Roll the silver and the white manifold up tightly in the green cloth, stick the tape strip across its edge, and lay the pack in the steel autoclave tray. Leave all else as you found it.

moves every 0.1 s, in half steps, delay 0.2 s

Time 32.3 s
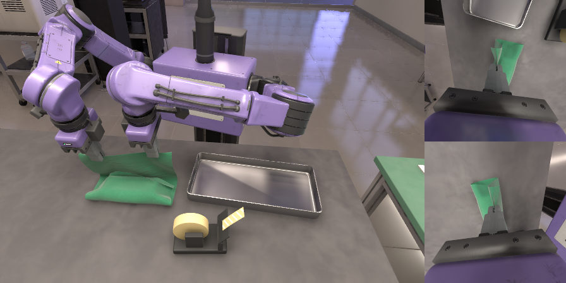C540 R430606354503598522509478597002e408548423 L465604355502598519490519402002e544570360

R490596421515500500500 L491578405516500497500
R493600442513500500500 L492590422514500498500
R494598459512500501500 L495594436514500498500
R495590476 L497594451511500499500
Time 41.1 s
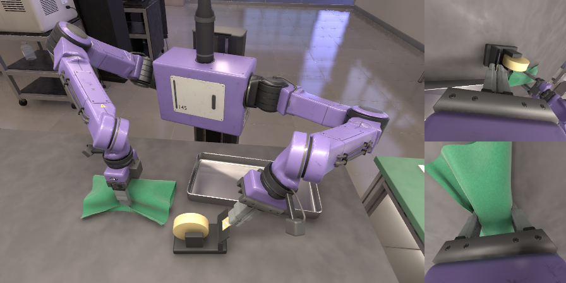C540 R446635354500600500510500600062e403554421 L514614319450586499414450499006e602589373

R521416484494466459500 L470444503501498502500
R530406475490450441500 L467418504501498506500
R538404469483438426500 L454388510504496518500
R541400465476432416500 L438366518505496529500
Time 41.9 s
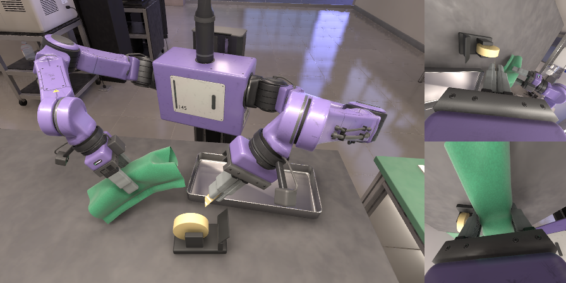C540 R456609346560580500465526590061e390566423 L499584322433574501426433493006e595582368

R537396461438452410500 L405330533515494557500
R532396461433460408500 L411338531515496555500e451488474
R532394461429468409500 L426366526512496545500
R531394463426476409500 L445398519510498535500
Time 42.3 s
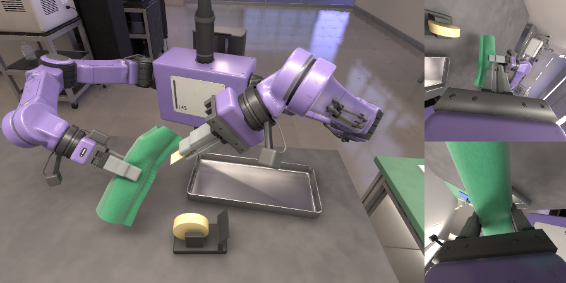C540 R461596341586550500464562570061e386578420 L486562326417556503444418487006e588579365

R530394464425484411500e519612465 L466438512
R524400467428492417500e532622461 Le489496496
R518418472440498429500e539612464 L493486503501500506500
R507438477455502446500e536584472
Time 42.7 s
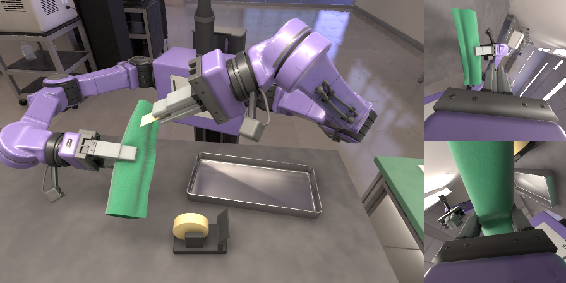C540 R466581336600507500493593537061e388593415 L479550329410543504457411483006e584578363

R502460486472502464500
hold
hold
hold
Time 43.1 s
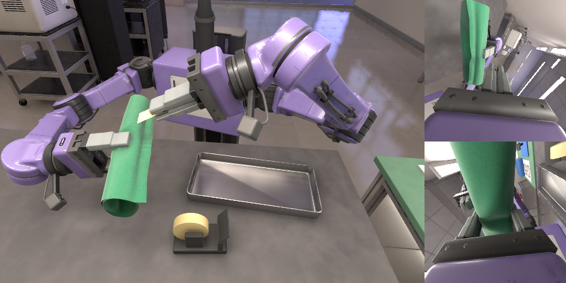C540 R466573332599483501516597518061e393604411 L479549329409542504458411483006e584578363

hold
hold
hold
hold
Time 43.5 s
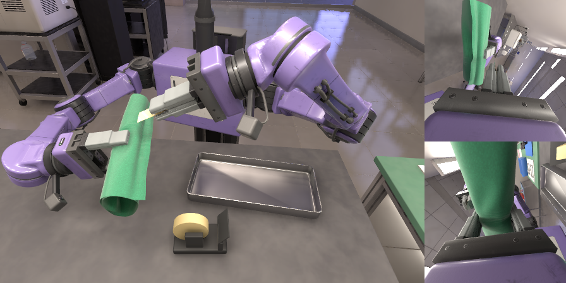C540 R466573332598483501517597518061e393604411 L479549329409542504458411483006e584578363

R504498503
hold
hold
R501498502
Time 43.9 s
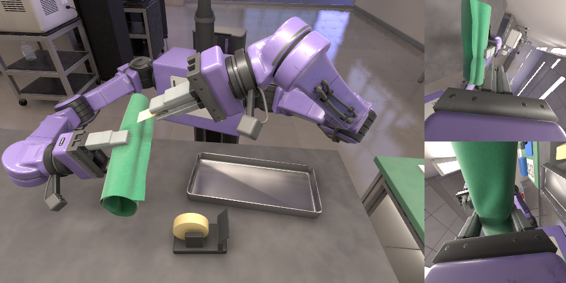C540 R467573333598483501517597518061e393604411 L479549329409542504458411483006e584578363

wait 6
L494504501
L483508501
L466516503
L452524505
L447534505
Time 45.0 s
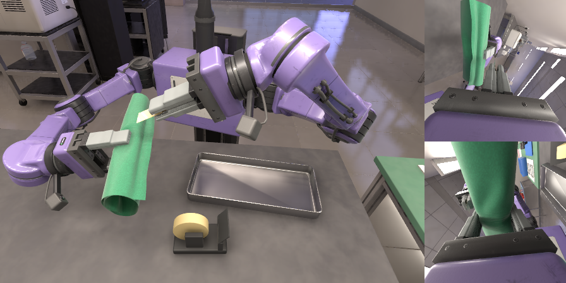C540 R467573333599483501517597518061e393604411 L477550329409542504458411483006e583578363

L451542508501498502500
L468548508500498504500
L485554509499498507500
L501556511499498512500
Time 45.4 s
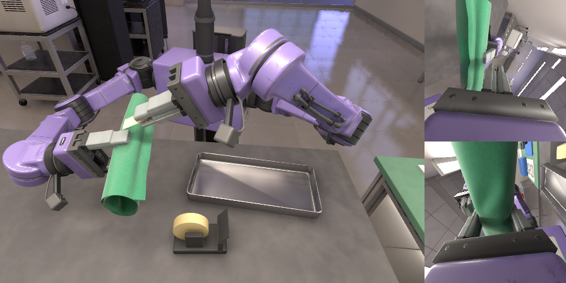C540 R467573333598483501517597518061e393604411 L470556330409542504458411483006e580580361

L508556512500498515500
L510556513500498518500
L510554513500498520500
L507550510500498518500
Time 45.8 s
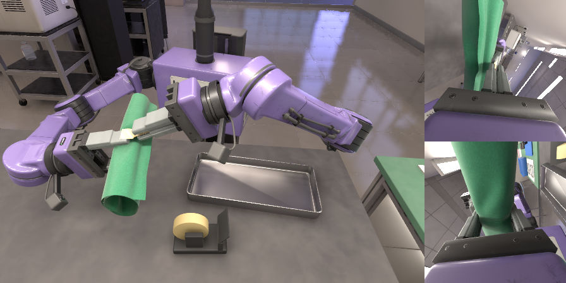C540 R467573333599483501517597518061e393604411 L470564331407536502464408483006e586587362

L502544510500498515500
L496534506501498511500
L489524505
L486514502
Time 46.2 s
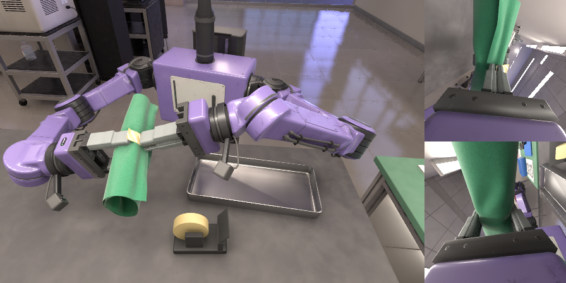C540 R467573333599483501516597518061e393604411 L471571332404527501473405482006e591593365

L486508502
hold
hold
hold
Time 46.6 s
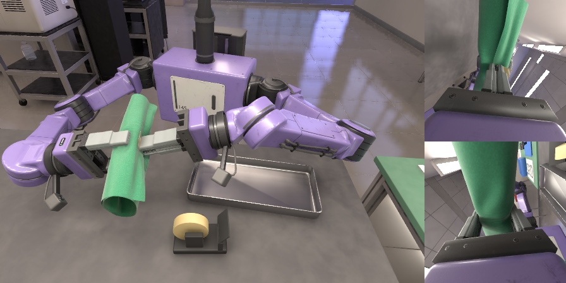C540 R466573332599483501517597518061e393604411 L469572332403525501475405482006e591594364

hold
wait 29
L495504503499500498521
hold
L495504503
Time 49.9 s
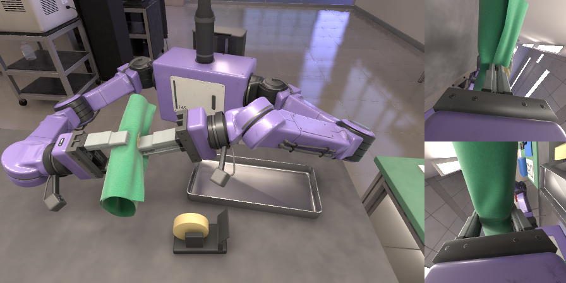C540 R466573333598482500517597518061e393604411 L469572332403526501475405482024e591594364

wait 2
L497500504499502498500
L497502504500502496500
L500508504
L503516505499502494500
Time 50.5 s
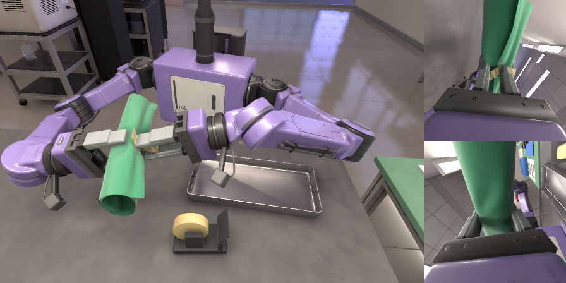C540 R466573333598482500518597518061e393604411 L469573332403526500475405482026e591594364

L503526507499502494500
L504536509500502496497
L504544509500502496509
L505546511
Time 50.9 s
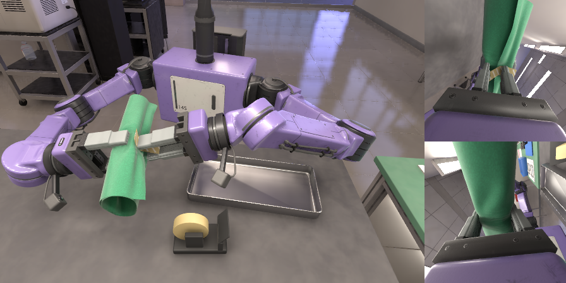C540 R466573333599483501517597518061e393604411 L470575333404528501473405483024e592595365

L509544509
L513540509
L526524508500500500500
L541500503500500504500
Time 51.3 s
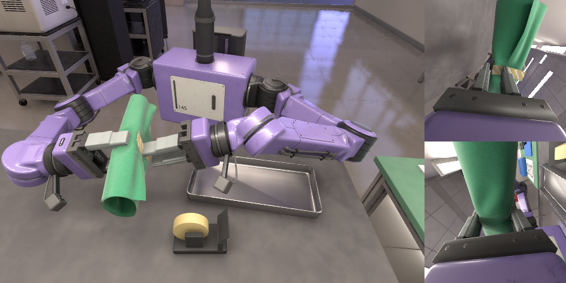C540 R466573333599483501516597518061e393604411 L472581334404528501472406483026e595597367

L555470499499498512500
L564444495499496516534
L560436492500496518500
L549442492500498515500
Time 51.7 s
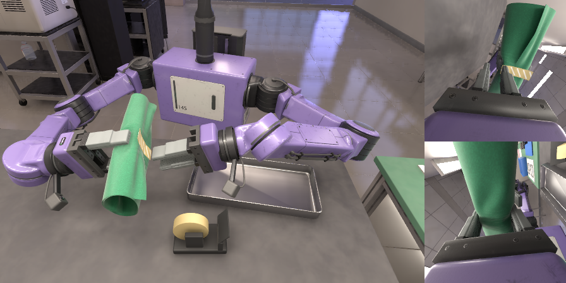C540 R467573333598483501517597518061e393604411 L478580334403525501476405483028e600598371

L533460496501500511500
hold
hold
L502496499
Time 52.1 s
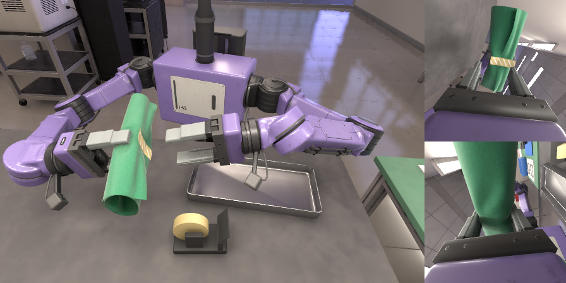C540 R467573333599483501517597518061e393604411 L484573333402518500482403482060e603598374

hold
L500498500
hold
hold
hold
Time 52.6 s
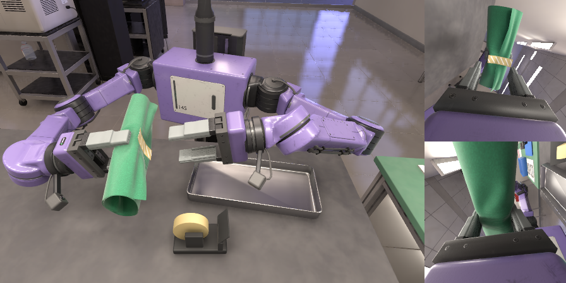C540 R467573333599483501517597518061e393604411 L485572333402518500483403482060e603598374

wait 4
B500500502
L499498503 B500500504
B500500508
B500500511
L501500502 B500500513
B500500515
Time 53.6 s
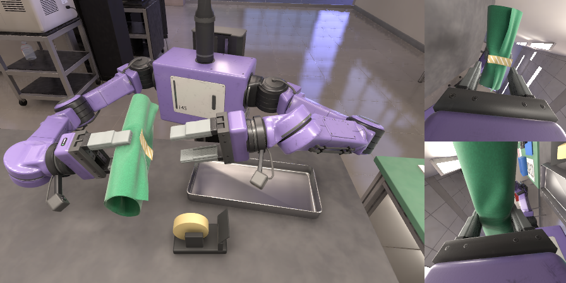C540 R468573332598483502517597518061e394604409 L486572333402518499483403482060e605597375

B500500516
B500500518
B500500518
B500500519
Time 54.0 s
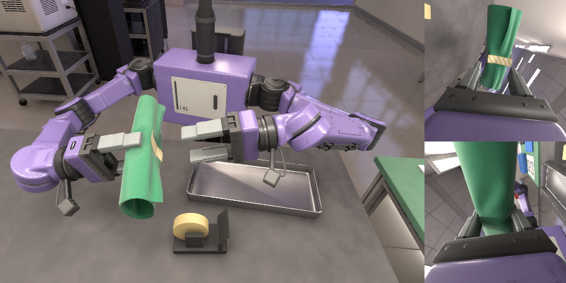C540 R475573331598483507516597519061e397604405 L493572332402518494484403481060e609597380

B500500518
B500500517
B500500516
B500500514
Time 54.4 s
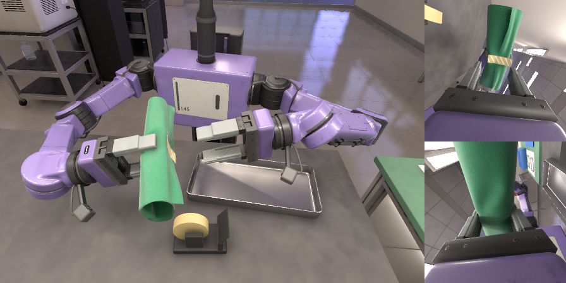C540 R482573330598483512515597519061e400604399 L499572332402518489485403481060e613597386

B500500512
B500500509
B500500507
B500500504
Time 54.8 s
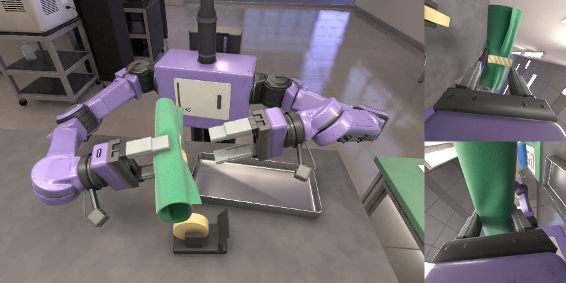C540 R486573329597483515514597520061e402604396 L504572332403518486485403480060e615597389

hold
B500500502
B500500504
B500500508
